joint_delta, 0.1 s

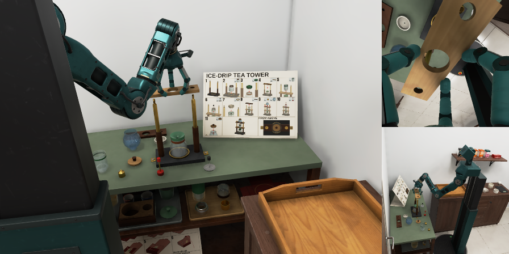R joints 43 33 105 28 -105 150, 452 -284 310, 0 0 -100, -100 -3 0, 64, tips 0 -49 152, 31 18 151, -30 18 151. Torso joints 745. Base. Camera -653 -285 743, 88 -4 -47, -9 -99 -7

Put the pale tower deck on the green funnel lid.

R498492500499512496485t500520496i500488499m501488499 B500500500
